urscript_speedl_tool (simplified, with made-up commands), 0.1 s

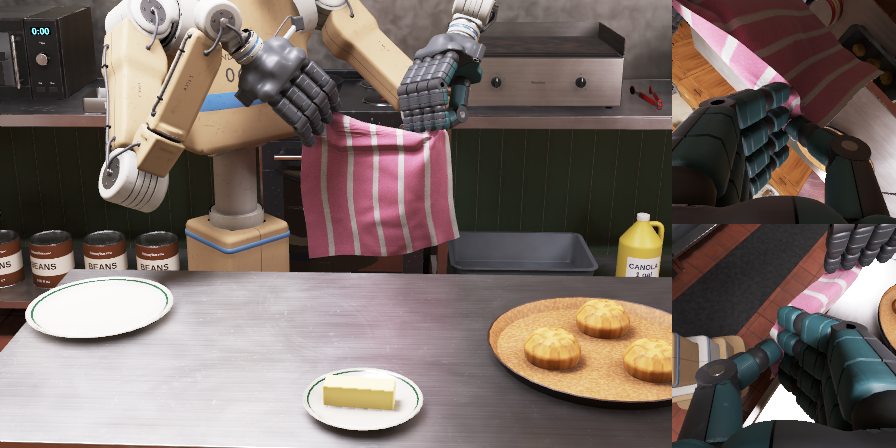R -40 402 1702, 63 73 27, 51 -13 -85, 0, tips 0 -17 180, 43 3 183, 14 3 183, -14 3 183, -43 3 183. L 172 406 1691, -36 74 -56, 71 61 36, 0, tips 0 16 180, 43 -4 184, 14 -4 184, -14 -4 184, -43 -4 184. Camera 1592, 0 34 94, 100 1 0

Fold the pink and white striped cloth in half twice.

right: speedl(in_tool([-0.059, -0.015, 0.063, 0.00, 0.00, 0.00]), a=5)
right: rq_move(254)
right: set_thumb([0.000, 0.000, 0.000])
right: set_index([0.000, 0.000, 0.000])
right: set_middle([0.000, 0.000, 0.000])
right: set_ring([0.000, 0.000, 0.000])
right: set_little([0.000, 0.000, 0.000])
left: speedl(in_tool([0.025, 0.054, 0.062, 0.00, 0.00, 0.00]), a=5)
left: rq_move(255)
left: set_thumb([0.000, 0.000, 0.000])
left: set_index([0.000, 0.000, 0.000])
left: set_middle([0.000, 0.000, 0.000])
left: set_ring([0.000, 0.000, 0.000])
left: set_little([0.000, 0.000, 0.000])
